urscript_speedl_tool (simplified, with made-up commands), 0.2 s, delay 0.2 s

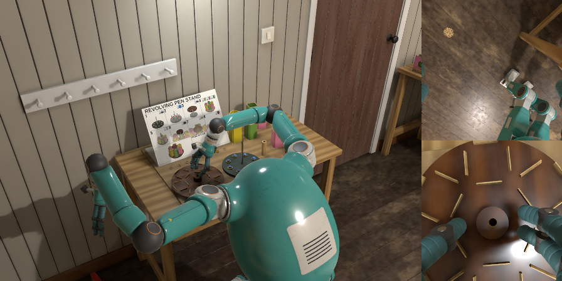R -98 1130 1473, -41 89 -21, -45 1 89, 51, tips 0 -35 145, 12 34 146, -12 34 147. L -393 989 1031, 0 100 0, 31 0 95, 126, tips 0 75 145, 12 -74 147, -12 -74 147. Base. Camera 1998, -2 55 84, 100 3 0

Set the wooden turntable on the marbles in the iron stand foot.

right: speedl(in_tool([-0.018, 0.000, 0.037, 0.00, 0.00, 0.00]), a=5)
right: rq_move(170)
right: set_thumb([0.000, 0.026, 0.000])
right: set_index([0.000, -0.025, 0.000])
right: set_middle([0.000, -0.029, 0.001])
left: speedl(in_tool([0.000, 0.000, 0.000, 0.00, 0.00, 0.00]), a=5)
left: rq_move(0)
left: set_thumb([0.000, 0.000, 0.000])
left: set_index([0.000, 0.000, 0.000])
left: set_middle([0.000, 0.000, 0.000])
set_base([0.000, 0.000, 0.00])
